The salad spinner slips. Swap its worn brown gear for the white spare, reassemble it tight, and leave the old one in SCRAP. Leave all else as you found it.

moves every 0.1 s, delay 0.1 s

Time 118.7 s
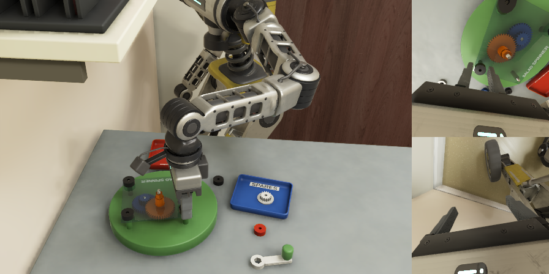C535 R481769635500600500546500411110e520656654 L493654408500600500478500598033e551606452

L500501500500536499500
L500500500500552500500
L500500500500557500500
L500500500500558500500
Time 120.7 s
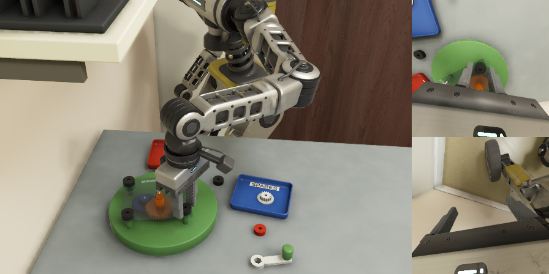C535 R481769635500600500546500411110e520656654 L493654409500600500427500431033e551605452

L500500500500557500500
L500500500500558500500
L500500500500558499500
L500500500500544499500
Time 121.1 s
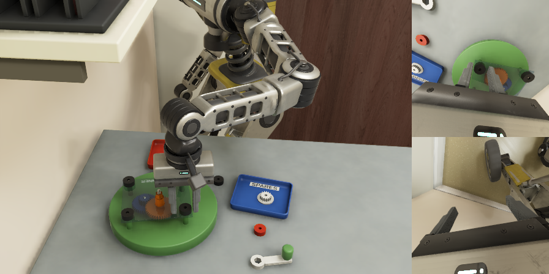C535 R481769635500600500546500411110e520656654 L493655409500600500401500512033e551605452

L500500500500521500500
hold
hold
L500500500500500500500
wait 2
L500500500500500500467
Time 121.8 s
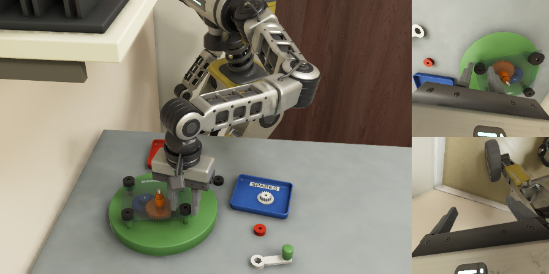C535 R481769635500600500546500411110e520656654 L493655409500600500405500530033e551605452

hold
hold
hold
L499500500500487500500
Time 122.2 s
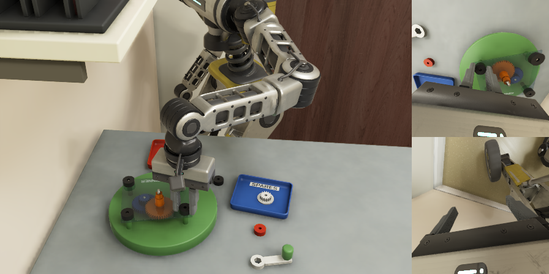C535 R481769635500600500546500411110e520656654 L494655409500600500405500530024e551605452

L499500500500464500500
L499500500500448500500
L499500500500443500500e500497500
L499500500500442500500
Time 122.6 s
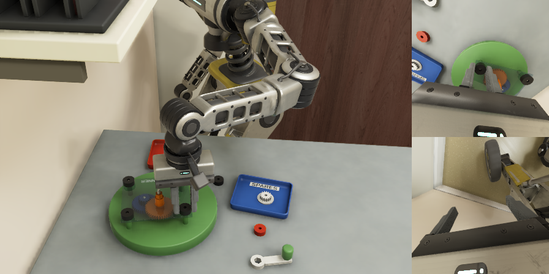C535 R481769635500600500546500411110e520656654 L494655409500600500407500463024e551604452

L499500500500442500500
L499500500500443500500
L499500500500443500500
L499500500500442500500
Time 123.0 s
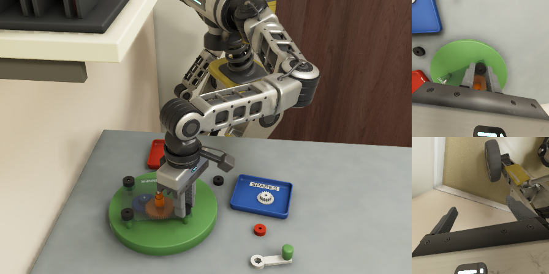C535 R481769635500600500546500411110e519656654 L494654409500600500468500405024e551605452

L499500500500442500500
L499500500500442500500
L499500500500443500500
L499500500500443500500
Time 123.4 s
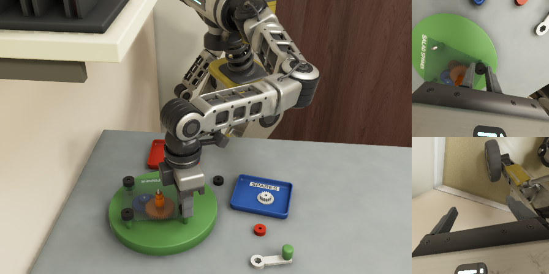C535 R481769635500600500546500411110e520656654 L494654409500600500552500415024e551605452

L499500500500442500500
L499500500500442500500
L499500500500443500500
L499500500500443500500
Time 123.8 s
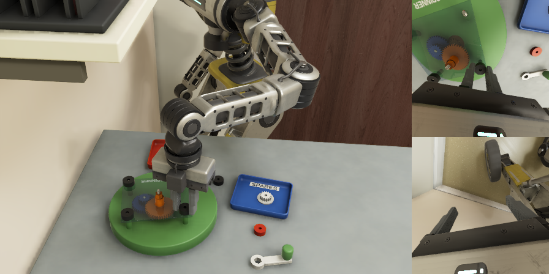C535 R481769635500600500546500411110e520656654 L494654409500600500599500485024e551605452

L499500500500442500500
L499500500500442500500
L499500500500442500500
L499500500500443500500e501497500
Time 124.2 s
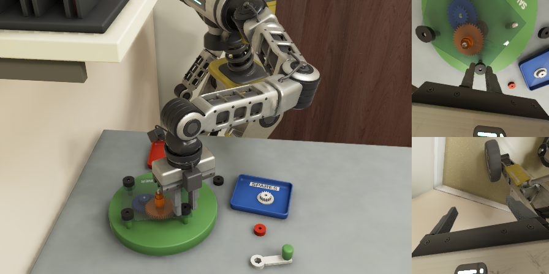C535 R481769635500600500546500411110e520656654 L494654409500600500574500567024e551606452

L499500500500443500500
L499500500500442500500
L499500500500442500500
L499500500500456500500
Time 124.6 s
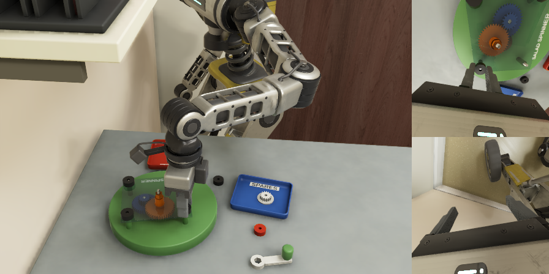C535 R481769635500600500546500411110e520656654 L494654409500600500497500600024e551605452

L499500500500479500500
hold
hold
L499500500500500500510
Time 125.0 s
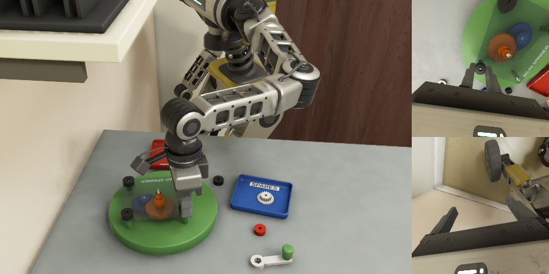C535 R481769635500600500546500411110e520656654 L494654409500600500478500598024e551605452

L499500500500500500509
hold
L501500500
L501500500500504500500
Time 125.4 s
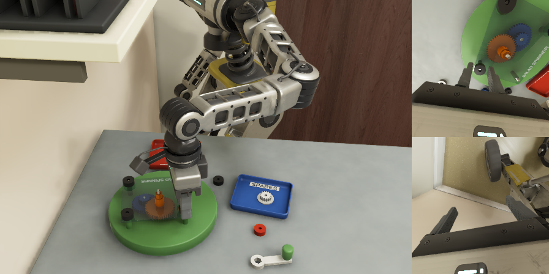C535 R481769635500600500546500411110e520656654 L493654409500600500478500598033e551605452

L501500500500524500500
L500500500500546500500
L500500500500556500500
L500500500500558499500
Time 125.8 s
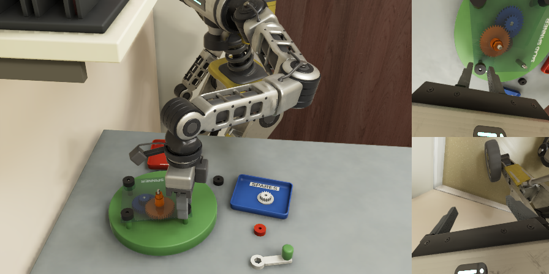C535 R481769635500600500546500411110e520656654 L493654409499600500535500594033e551605452

L500500500500558499500
L500500500500557500500
L500500500500557500500
L500500500500558500500
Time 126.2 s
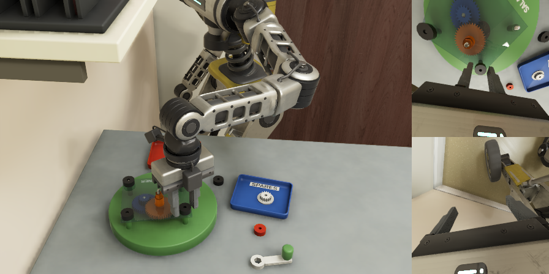C535 R481769635500600500546500411110e520656654 L493654409500600500597500523033e551605452

L500500500500558500500
L500500500500557500500
L500500500500557500500
L500500500500558500500
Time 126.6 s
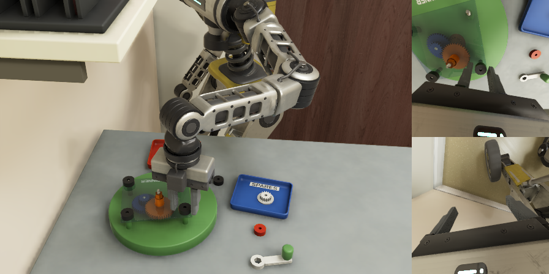C535 R481769635500600500546500411110e520656654 L493654409500600500580500441033e551605452

L500500500500558500500
L500500500500557500500
L500500500500557500500
L500500500500558500500
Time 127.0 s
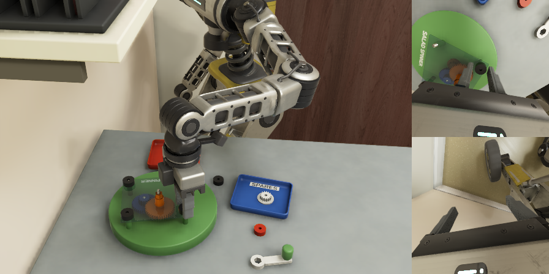C535 R481769635500600500546500411110e520656654 L493654409500600500517500401033e551605452

L501500500500558500500
L500500500500558500500
L500500500500557500500e500496499
L500500500500557500500
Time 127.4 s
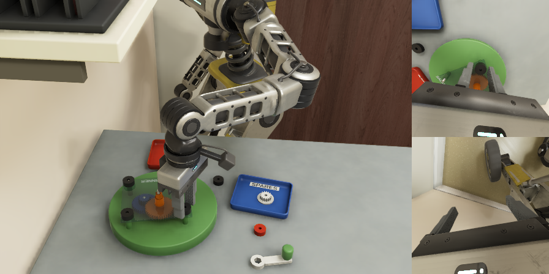C535 R481769635500600500546500411110e520656654 L493654409500600500435500424033e551604452

L500499500500558500500
L500500500500558500500
L500501500500557500500
L500500500500553500500
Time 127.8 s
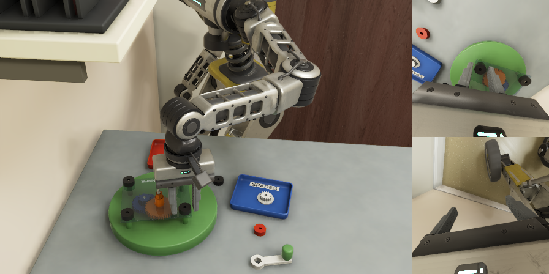C535 R481769635500600500546500411110e520656654 L493654409500600500401500510033e551604452

L500500500500534499500
hold
hold
hold
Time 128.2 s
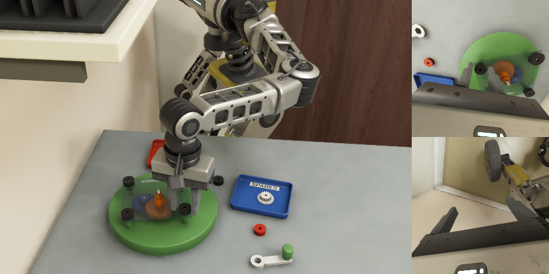C535 R481769635500600500546500411110e520656654 L494654409500600500405501530033e551604452

L500500500500500500467
hold
hold
hold
L499500500500487501500
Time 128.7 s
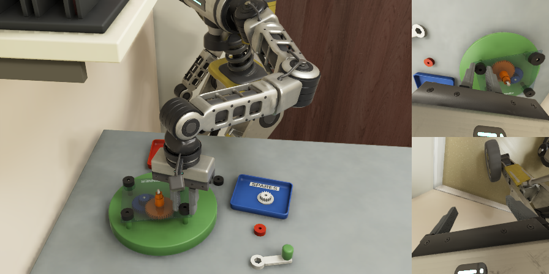C535 R481769635500600500546500411110e520656654 L494654409501600500405501530024e551604452

L499499500500464501500
L499499500500448500500
L500499500500443500500
L500499500500442500500
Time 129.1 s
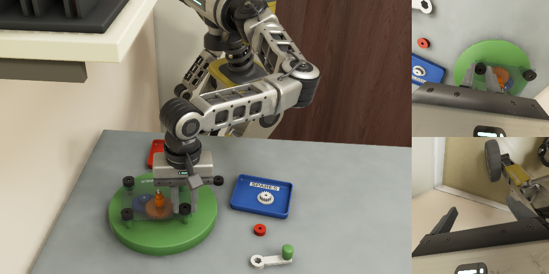C535 R481769635500600500546500411110e520656654 L493654409500600500404500473024e551605452

L500499500500442500500
L500499500500443500500
L500499500500443500500
L500499501500442500500
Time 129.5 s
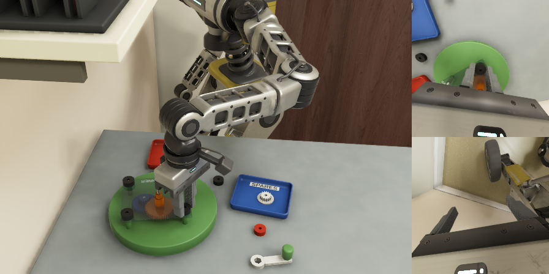C535 R481769635500600500546500411110e520656654 L493654408500600500458500409024e551605452

L500499501500442500500
L500499500500442500500
L500499500500442500500e501497500
L500499500500443500500
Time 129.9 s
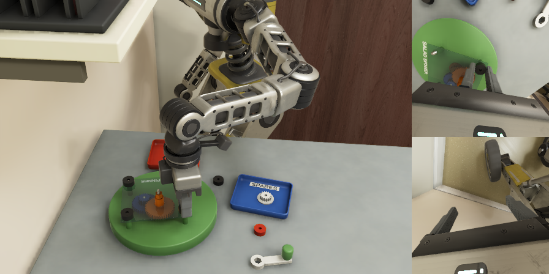C535 R481769635500600500546500411110e520656654 L493654409500600500543500410024e551605452

L500499500500443500500
L500499500500442500500
L500499500500442500500
L500499500500442500500
